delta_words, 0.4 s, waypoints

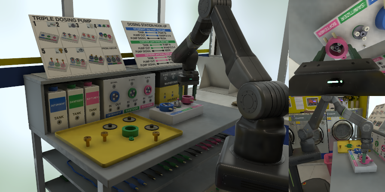R 243 328 1321, 0 100 0, -94 0 -33, 71. Base. Camera 418, 0 24 97, 100 -1 0

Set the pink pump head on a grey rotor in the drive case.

R down 13 close 13 B500500500
